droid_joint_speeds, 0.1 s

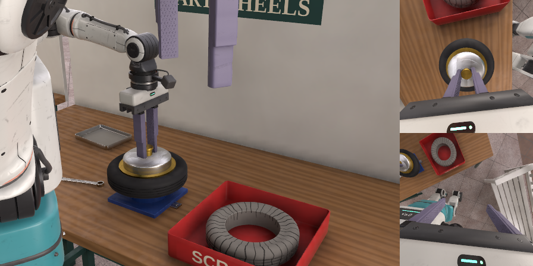R joints -1 138 46 93 148 -115 40, 277 -277 492, 0 0 -100, 0 -100 0, 128. L joints 113 54 -112 118 100 -81 0, 399 234 137, 1 0 -100, -87 -50 -1, 31. Torso joints 362. Base. Camera 53 -747 620, 41 82 -39, 90 -44 1

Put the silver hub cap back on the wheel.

[0.04, -0.03, 0.00, 0.03, 0.01, -0.01, 0.02, 0.00, 0.08, 0.02, 0.07, 0.02, 0.09, -0.10, 0.01, 0.84, 0.001, 0.000, 0.000, 0.00]
